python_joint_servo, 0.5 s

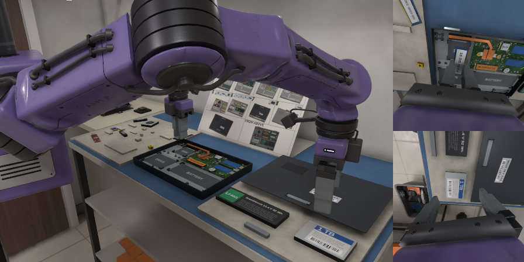R joints 131 50 29 80 98 83 -133, 555 -408 116, 0 0 -100, 87 50 0, 94. L joints 86 38 92 100 -58 -110 -70, 497 130 82, 0 0 -100, 20 -98 0, 20. Torso joints 696. Base. Camera 94 -742 445, 44 83 -35, 87 -48 -4
right.servo_j([2.280, 0.866, 0.508, 1.403, 1.709, 1.443, -2.315])
right.gripper.move(0.094)
left.servo_j([1.501, 0.660, 1.601, 1.752, -1.011, -1.923, -1.222])
left.gripper.move(0.020)
torso.move(0.696)
base.move(0.000, 0.000, 0.000)

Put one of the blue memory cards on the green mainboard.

right.servo_j([2.266, 0.868, 0.510, 1.401, 1.711, 1.430, -2.310])
left.servo_j([1.551, 0.456, 1.525, 1.585, -1.010, -1.855, -0.705])
left.gripper.move(0.014)
torso.move(0.702)
